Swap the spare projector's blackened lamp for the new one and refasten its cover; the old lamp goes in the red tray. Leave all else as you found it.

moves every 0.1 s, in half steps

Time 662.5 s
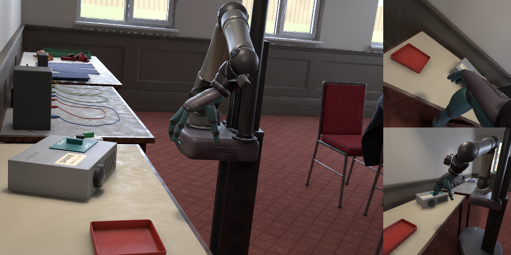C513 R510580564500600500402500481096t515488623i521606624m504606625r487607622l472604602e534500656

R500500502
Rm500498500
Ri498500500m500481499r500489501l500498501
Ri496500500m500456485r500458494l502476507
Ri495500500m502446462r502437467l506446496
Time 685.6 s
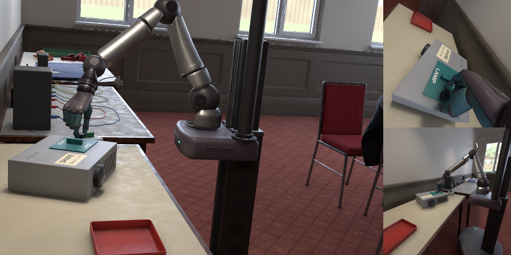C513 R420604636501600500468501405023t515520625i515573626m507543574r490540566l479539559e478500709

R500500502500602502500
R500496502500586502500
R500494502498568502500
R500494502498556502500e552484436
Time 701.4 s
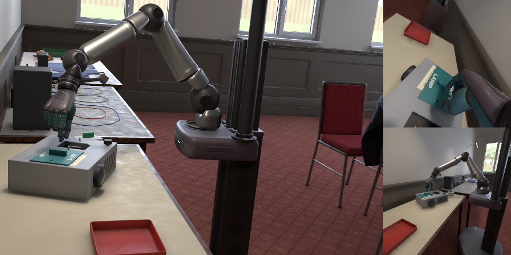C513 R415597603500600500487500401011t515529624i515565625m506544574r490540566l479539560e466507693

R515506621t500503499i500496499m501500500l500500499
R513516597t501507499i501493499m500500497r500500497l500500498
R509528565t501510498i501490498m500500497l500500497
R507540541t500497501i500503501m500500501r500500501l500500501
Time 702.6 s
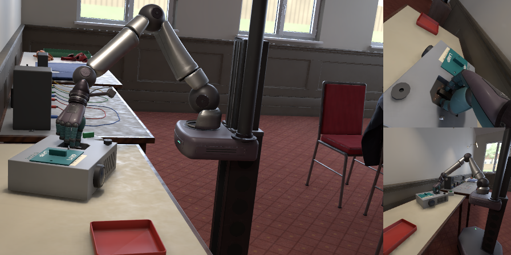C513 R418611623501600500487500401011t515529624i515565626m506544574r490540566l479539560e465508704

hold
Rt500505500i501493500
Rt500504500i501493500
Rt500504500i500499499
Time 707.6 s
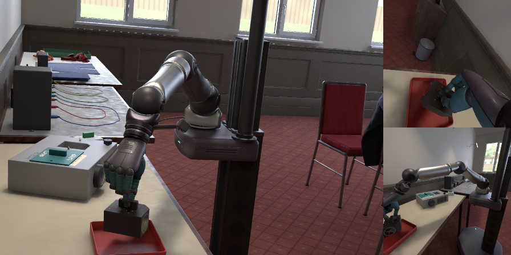C513 R475605507500600500471500404001t515535624i516557626m507545562r490542556l478542551e496540621

hold
hold
hold
hold
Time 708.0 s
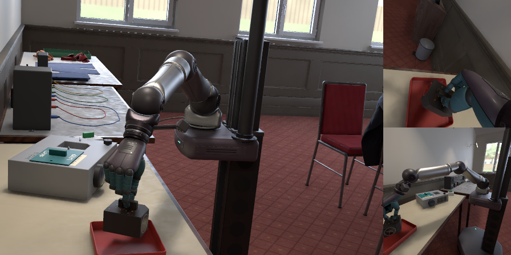C513 R474605507500600500471500404001t515535624i516557626m507545562r490542556l478542551e496540621

hold
R501496504
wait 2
R503512504500500502500
R503526504
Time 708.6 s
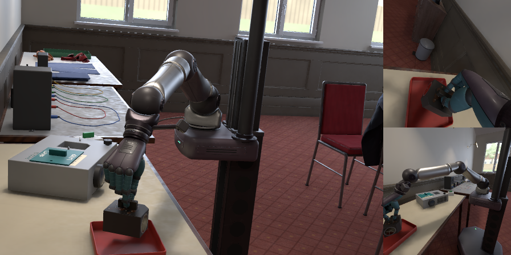C513 R474605507500600500470500404001t515535624i516557626m507545562r490542556l478542551e496540621

R503540504
R500544502
R501542504
R500538502t501509497i501491497r500501500
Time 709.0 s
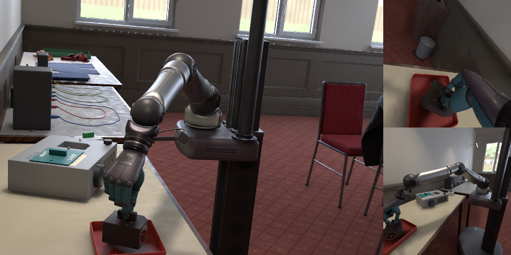C513 R474613507499600500471500404001t515535624i516557626m507545562r490542556l478542551e496542620

R503524504t500503499i500497499
Rt500499500i500501500r500499500
R503502504t500497500i500503500r500499500
Rt500495500i499505500
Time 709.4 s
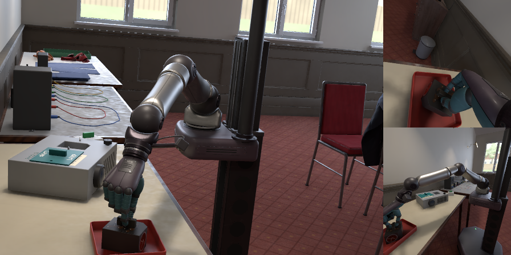C513 R474616507499600500471500404004t514533624i516559626m507545562r490542556l478542551e495543620

Rt500492500i499510499m500499505r500500503l500498504
Rt500495500i499507499m500499504r500499504l500499503
Rt501498500i500504500m500499507r500499507l501498506
hold
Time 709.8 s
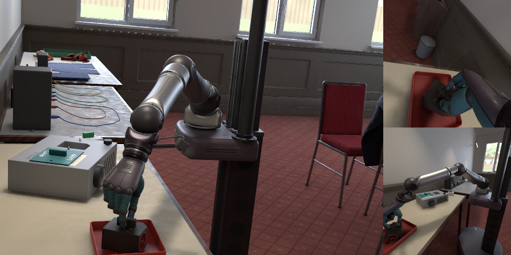C513 R474616507499600500471500404014t514527624i515567625m507544567r490541561l478540555e495543620

Rm499501504r500499504l501499504
Rm499500502r500500502l500500502
Rm500500502r500500502
Rm500500502l500500501
Rm500500502
Rm500500502
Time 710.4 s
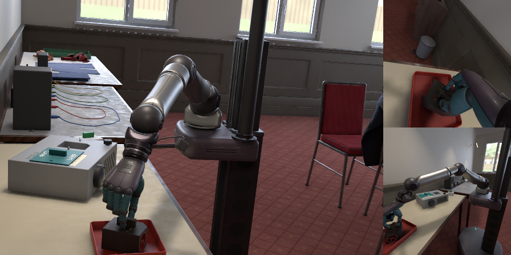C513 R474616507499600500471500404014t515527624i515567626m506544573r490540566l479539560e495543620

R500486502
R500466502500500498500
R497436509
R494410523
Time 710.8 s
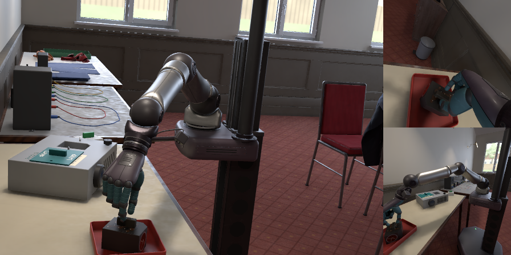C513 R474611508500600500470500404014t515527624i515567626m506544574r490540566l479539560e495542620

R487404551500508500500t500502500i500497499
R476416585500520500500t501506499i501492498m500500498r500500498l500500498
R464442618500536500500t500501500i500498500m499500500r499500500l501500500
R454468642500546500500t499498501i499502501m500500501r500500501l500500501
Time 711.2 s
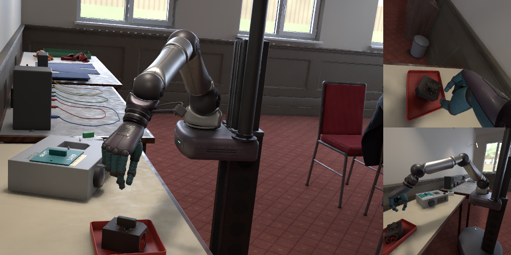C513 R470598522500600500459500409009t516530624i516563625m506543573r490540565l479539559e496525630

R448486655500552500500t499497501i499504501r500500501l500500501
R447496662502554500500
R448498664502554500500
R447500662502554500500
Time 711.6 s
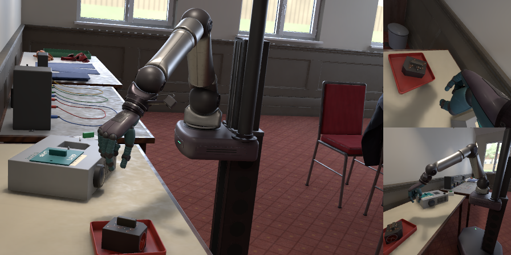C513 R461597548500600500433500426013t515527625i515566625m506544574r490540566l479539560e505508644

R449500661502554500500
R449500661502554500500
R449498661502556502500
R447498662502556502500
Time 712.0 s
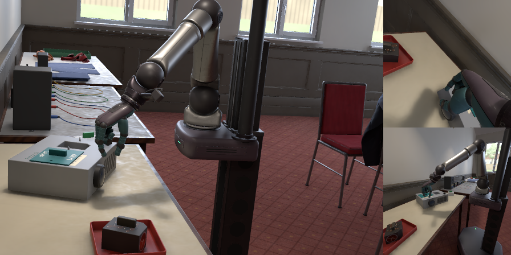C513 R453597575500600499413500450013t515527625i515566625m506544574r490540566l479539560e513500655

R449500659502554502500
R449500659502554500500
R449500659502554500500
R447498660502554500500
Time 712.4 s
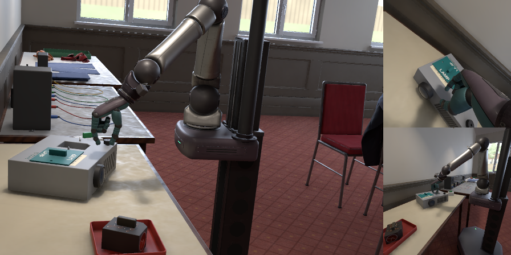C513 R444597601501600500402500480013t515527625i515566625m506544574r490540566l479539560e517495665

R447498660502554502500
R447500662502554502500
R447500662500554500500
R449500661500554500500
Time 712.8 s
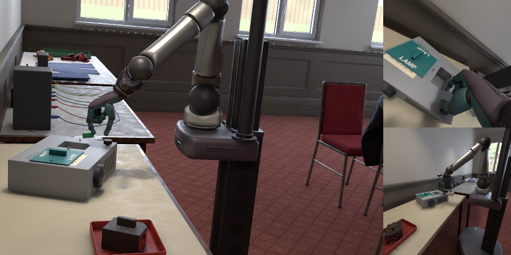C513 R436597628500600499401500511013t515527625i515566625m506544574r490540566l479539560e518492673

R449498659500554500500
R449498659502554500500
R447500660502554500500
R447500660502554500500
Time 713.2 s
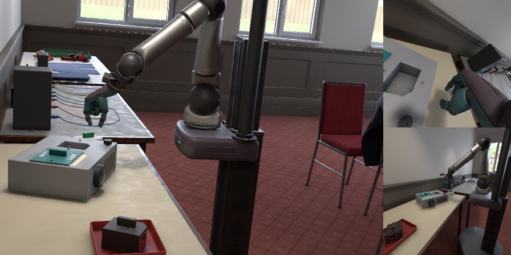C513 R427597654501600499409501541013t515527625i515566625m506544574r490540566l479539560e517491677

R449500659502554502500
R450500657502554502500
R455506646500550500500
R459514627500540500500
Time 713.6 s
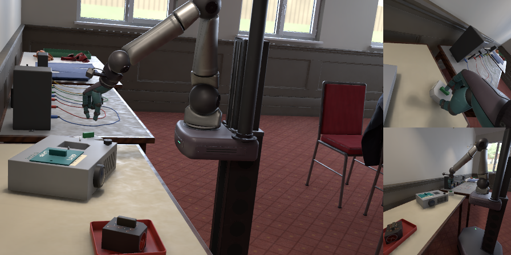C513 R419598679500600499425501566013t515527625i515566625m506544574r490540566l479539560e512492675

R469530599500528500500
R478548571
R487560543
R494562523
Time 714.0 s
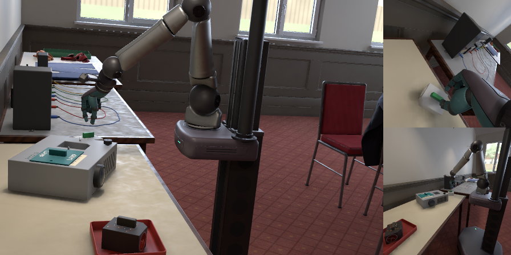C513 R416605691501600500431501573013t515527625i515566625m506544574r490540566l479539560e504495669

R500550510
R501530504
hold
hold
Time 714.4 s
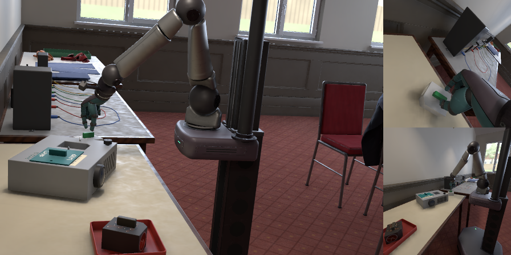C513 R415611692500600500431500573013t515527625i515566625m506544574r490540566l479539560e500498664

hold
hold
hold
hold
R502500500
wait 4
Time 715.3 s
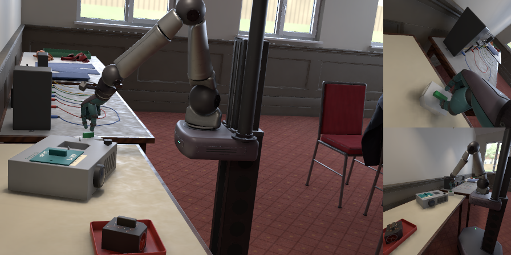C513 R415611691500600500431500572013t515527625i515566625m506544574r490540566l479539560e500498664

R502510502500502500500
R502524502
R502534502
R502534502
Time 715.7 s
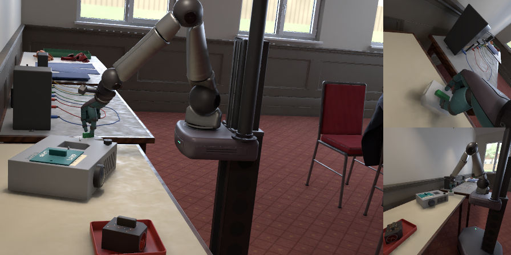C513 R416614691500600500432500573013t515527625i515566625m506544574r490540566l479539560e498500661

R502524502
hold
hold
Rt500507500i500495500
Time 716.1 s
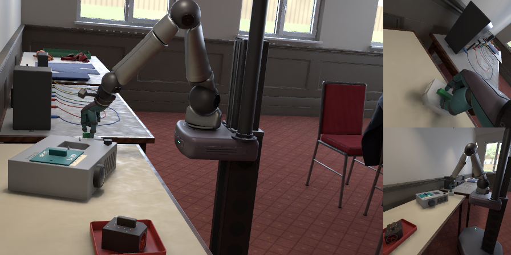C513 R416617691500600500432500573013t515527625i515566625m506544574r490540566l479539560e496501659

R501498504
Rt500506500i500495500
Rt500505500i501494500
Rt500505500i501495500
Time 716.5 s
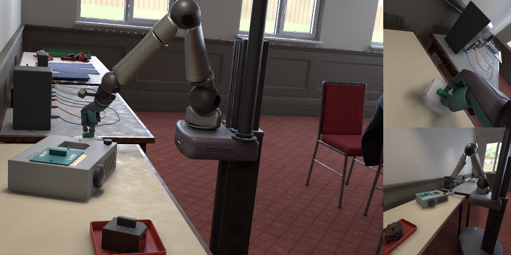C513 R416617691500600500432500573002t515535625i516560626m506544574r490540566l479539560e496501659

Rt500501500i501494500
Rt500505498i500496498
Rt501509497i501492497m500500497r500500498l500501498
Rt502514495i502489495r500500497l501500497
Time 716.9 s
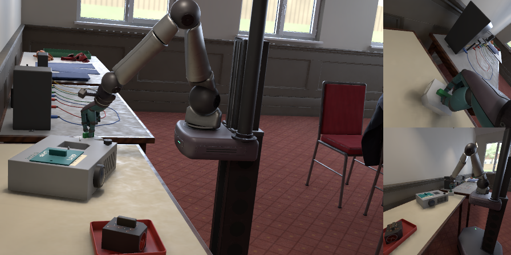C513 R416617691500600500432500573000t515536625i516558626m506544573r490540565l479539559e496501659

Ri502489496m500500497r500500497l501500497
Ri502489496m500500497r500500497l501501497
Rt501512496i502488496m500500497r500500497l501500498
Rm500500497r500500497l500500498
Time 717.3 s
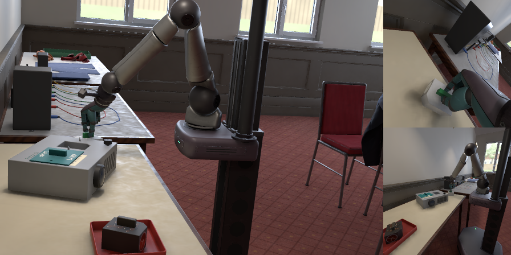C513 R416617691500600500432500573000t515536624i516558625m507544569r490540561l479540555e496501659

Rm500500497r500500497l500500498
hold
R502490502500500502500m500500497r500501497l500501498
R502474502
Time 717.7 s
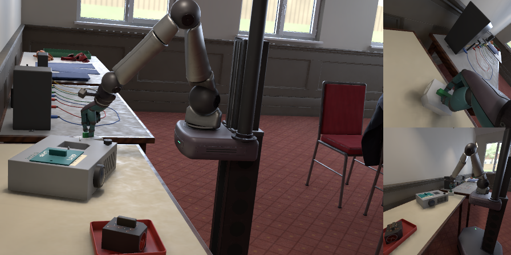C513 R416617691500600500432500573000t515537624i516558625m507544566r490541558l479540553e496501659

R502448502m500500497l500501498
R502420500m500501498r499501499
R501396494
R503380481
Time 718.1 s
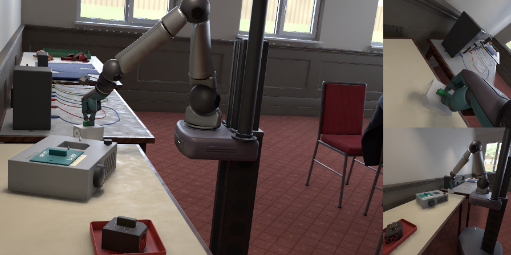C513 R416606691500600500432500573000t515537624i516558625m507545563r490542557l478541551e503496666

R503386471500498500500m500500499r500502499l500501500
R504410465500494500500
R505436460500482500500
R505454457500464500500
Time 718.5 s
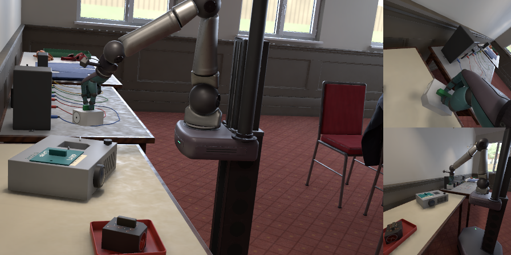C513 R416589684499600500428499569000t515537624i516558625m507545563r490543556l478542551e512491678

R504466451500444500500
R504472442500430500500
R504478432500420500500
R505482426500416500500
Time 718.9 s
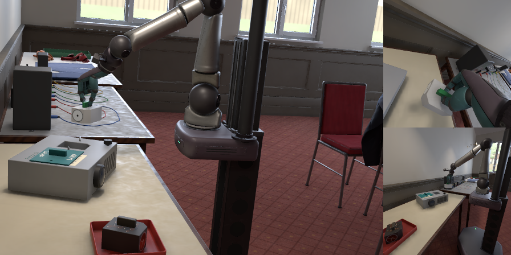C513 R416585674500600500406500535000t515537624i516558625m507545563r490543556l478542551e517489689

R505488426500414500500
R505494424498414500500
R505496426498416500500
R504498428498418502500
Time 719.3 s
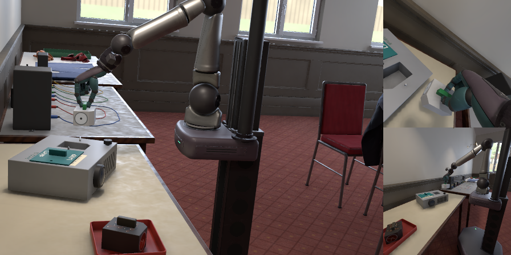C513 R417584661500600500401500487000t515537624i516558625m507545563r490543556l478542551e517489692

R504498430500420502500e477502496
R502498431500420502500e467502496
R504498428498418500500
R503498424498416500500
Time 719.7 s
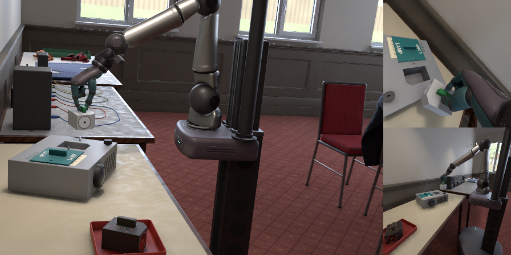C513 R417584651500600501414500450000t515537624i516558625m507545563r490543556l478542551e513489691

R505498422498414500500
R505498422498414500500
R505500424498414498500t503512496
R506500428498418498500
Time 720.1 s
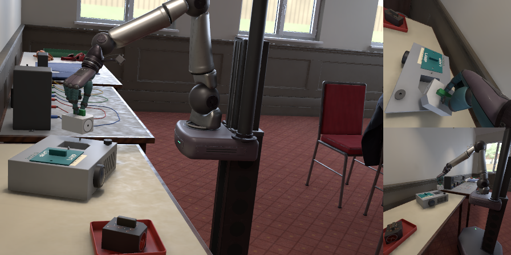C513 R417584636499600501453501412000t516537624i516558625m507545563r490543556l478542551e503491687

R505502434498424498500
R504504444498440500500
R504508455498456500500
R504514463
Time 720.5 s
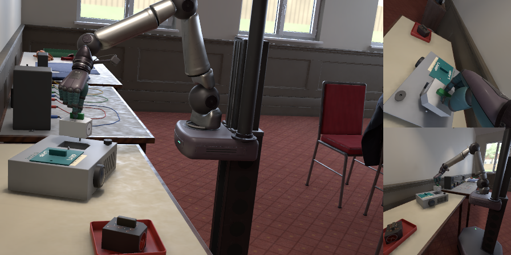C513 R418585627499600500485500401000t516537624i516558625m507545563r490543556l478542551e493494683

R505518469
R503514481
R503506491
Rt501511496
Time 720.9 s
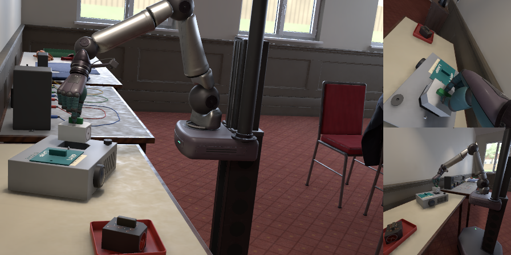C513 R418588623499600500487500401000t516537624i516558625m507545563r490543556l478542551e490495682

hold
hold
R500500502500498498500
R499504504503496493500
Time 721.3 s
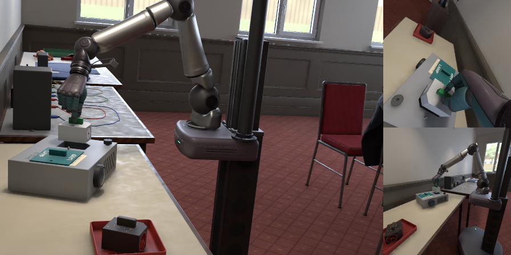C513 R418588623500600500488500401000t516536624i516558625m507545563r490543556l478542551e490495681

R497508505505494491500
R494510503506496489500
R494510503506496489500
R496512501508498488500
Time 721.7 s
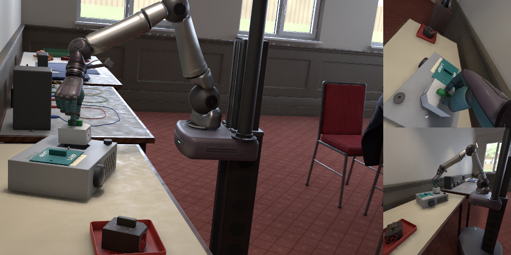C513 R417590623506600503490504401000t516536624i516558625m507545563r490543556l478542551e486497680

R498512500506500491500
R500512500
R498508498
R495506497
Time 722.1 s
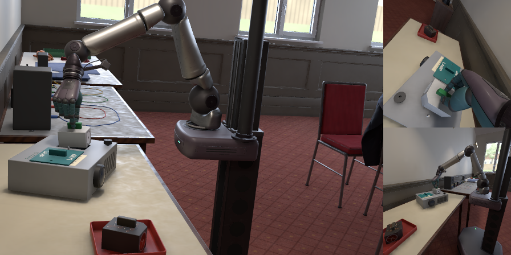C513 R417592623510599506490507401000t516536624i516558625m507545563r490543556l478542551e484499678

R493504493
R491502494
R491502494
R495504497
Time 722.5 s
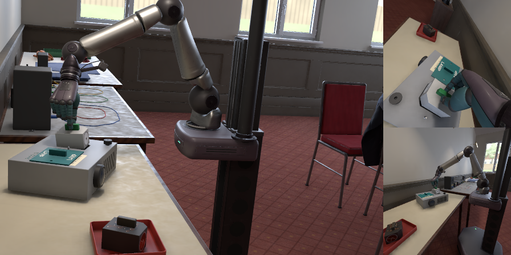C513 R415593622510599506490507401000t516536624i516558625m507545563r490543556l478542551e482500677

R498508500
R503510504498500502500
R505510507495500505500
R508510509493500507500
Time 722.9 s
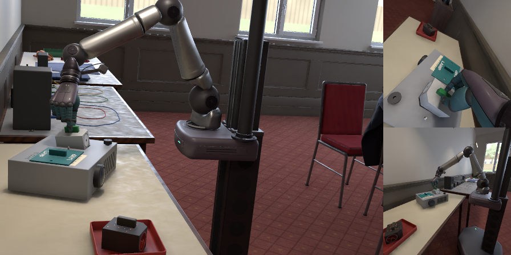C513 R415595622508600505490505401000t516536624i516558625m507545563r490543556l478542551e481500677

R510508510493500507500
R510508508493500507500
R510510508494500509500
R510510508494500509500
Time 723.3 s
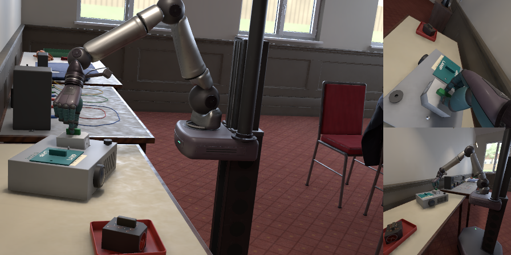C513 R416597623504600501490501400000t516536624i516558625m507545563r490543556l478542551e483499679

R510510510494500509500
R510508510493500507500
hold
hold
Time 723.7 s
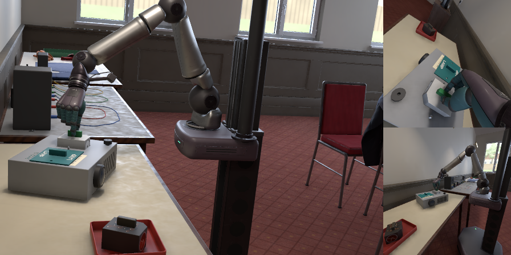C513 R417599624500600498490498401000t516536624i516558625m507545563r490543556l478542551e484498681

Rt500511497
hold
hold
R502508502
